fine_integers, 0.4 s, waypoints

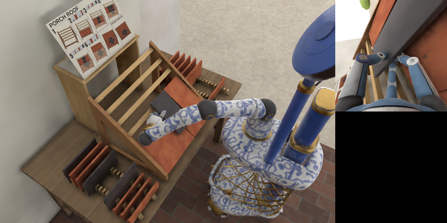R 549 212 913, 24 -90 -36, 46 43 -77, 5, tips 0 -13 144, 4 7 146, -6 7 145. Base. Camera -30 1040 2173, 34 -53 -78, -85 -53 -1
54885,21172,91257,3739,22379,-14135,461,0,-1350,14369,358,723,14590,-575,737,14479,0,0,0

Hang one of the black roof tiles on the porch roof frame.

54906,21207,91231,3837,22435,-14003,2573,0,726,13137,-2242,-1175,11890,1873,-1060,12132,14,6,-1
